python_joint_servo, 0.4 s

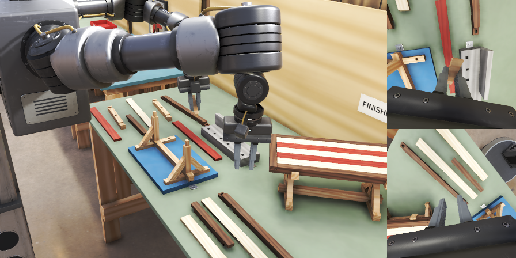R joints 114 55 -125 119 -71 5 93, 440 -389 208, 0 0 -100, -84 55 0, 24. L joints 92 10 -108 79 -71 1 50, 584 105 139, 8 0 -100, 94 -34 7, 15. Torso joints 822. Base. Camera -66 -1016 714, 44 77 -46, 87 -49 1
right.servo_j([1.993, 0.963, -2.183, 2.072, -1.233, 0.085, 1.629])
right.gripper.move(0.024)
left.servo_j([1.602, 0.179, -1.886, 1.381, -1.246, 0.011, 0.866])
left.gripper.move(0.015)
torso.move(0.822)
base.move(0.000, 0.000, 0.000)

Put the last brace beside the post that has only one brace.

right.servo_j([2.006, 0.964, -2.181, 2.075, -1.241, 0.096, 1.630])
left.servo_j([1.661, 0.176, -1.953, 1.429, -1.217, 0.132, 1.228])
left.gripper.move(0.000)
torso.move(0.817)
